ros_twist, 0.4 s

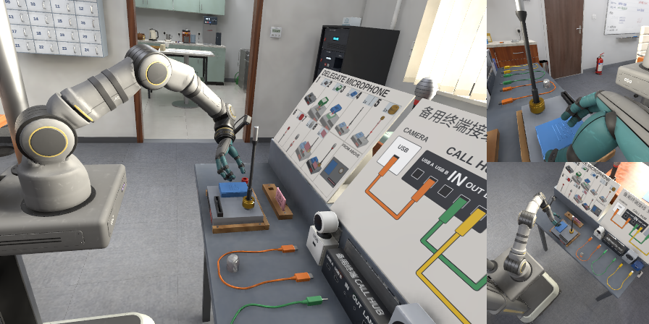R 496 85 881, 48 -53 -70, -74 -68 0, 43, tips 12 12 105, 20 67 105, 5 68 105. Base. Camera 331 -648 1266, 22 88 -42, 98 -20 8

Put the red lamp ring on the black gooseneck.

twist: {linear: {x: -0.007, y: 0.061, z: -0.013}, angular: {x: 0.01, y: 0.02, z: 0.68}}
gripper: {position: 0.043}
thumb: {thumb_x: 0.000, thumb_y: 0.000, thumb_z: 0.000}
index: {index_x: 0.000, index_y: 0.000, index_z: 0.000}
middle: {middle_x: 0.000, middle_y: 0.000, middle_z: 0.000}
cmd_vel: {linear: {x: 0.000, y: 0.000}, angular: {z: 0.000}}
